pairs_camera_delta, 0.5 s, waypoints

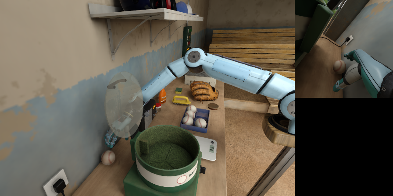R -149 231 815, -17 96 21, -58 7 -81, 96, tips 15 -12 123, 21 106 124, 4 106 125, -13 107 122, -28 104 102. Camera 661, -4 -90 -43

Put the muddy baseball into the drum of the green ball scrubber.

position x=-37 y=+59 z=-4 rotation rx=+4.6 ry=-11.4 rz=+3.2 thumb thumb_x=+0 thumb_y=+3 thumb_z=+1 index index_x=+0 index_y=-1 index_z=+1 middle middle_x=+0 middle_y=-1 middle_z=+0 ring ring_x=+0 ring_y=-3 ring_z=+0 little little_x=+0 little_y=-2 little_z=+1
